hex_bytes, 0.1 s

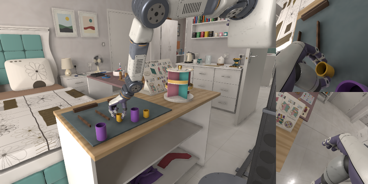R 729 -140 1246, 0 100 0, -51 0 86, 96, tips 15 -12 123, 21 106 124, 4 106 125, -13 107 122, -28 104 102. L -109 362 759, 0 100 0, 88 0 -48, 27, tips 15 -26 124, 24 -69 125, 6 -68 124, -10 -40 65, -21 -39 58. Base. Camera 403, -1 29 96, 100 3 0

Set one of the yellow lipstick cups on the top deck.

800800800800800800000800800800800800800800800800800800800800800800800800800800800800E138008008008008008008008008008008007F08078007F0800800800
